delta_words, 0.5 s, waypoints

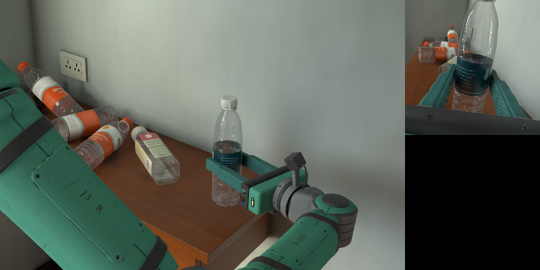R 71 520 926, -62 5 79, 79 -1 62, 58. Camera 614, 2 45 89, 100 -5 0

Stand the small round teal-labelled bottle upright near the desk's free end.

R down 3 near 1 tipaway 0 close 2
